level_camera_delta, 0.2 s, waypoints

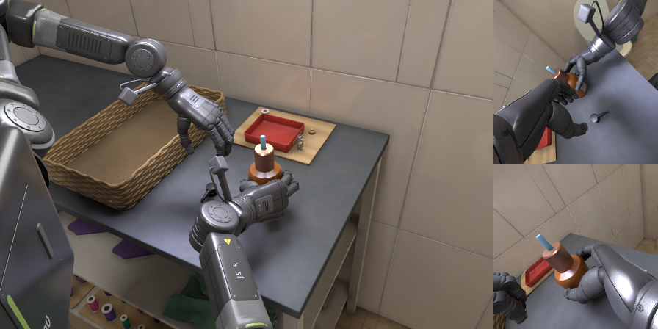R -1 579 664, -7 41 91, 100 0 8, 64, tips 16 9 124, 25 88 125, 7 88 125, -10 43 56, -22 42 51. L -125 525 702, 1 100 1, -92 0 39, 55, tips 15 -12 124, 21 -82 125, 4 -82 125, -12 -82 122, -28 -85 110. Base. Camera 1472, -4 63 78, 100 7 0

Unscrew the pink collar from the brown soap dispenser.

R500504499499500501485t500547486i497474497m499473494r500500500l501499500 L514449496499514501499t500500501i500500501m500500500r500500500l500500500 B500500500
